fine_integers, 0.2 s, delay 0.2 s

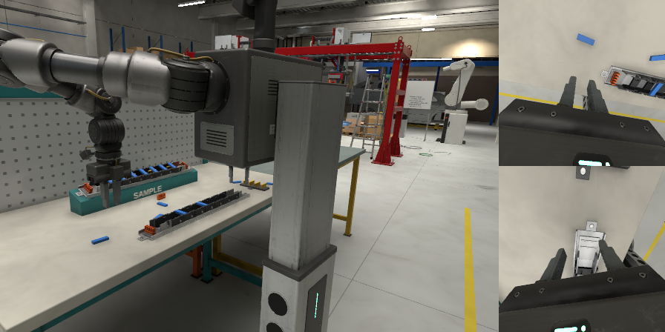R 421 -335 70, 0 0 -100, -90 -44 0, 62. L 352 300 146, 0 0 -100, 11 -99 0, 22. Base. Camera -505 712 476, 62 -75 -23, -76 -64 4
42054,-33487,7003,26612,-16679,-44,6173,35214,29995,14558,-31364,-1741,12,2241,0,0,0

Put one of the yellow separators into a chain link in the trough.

45499,-39858,7025,30097,-8916,-77,6173,35252,30014,14550,-31361,-1741,15,2241,6,-1,-2
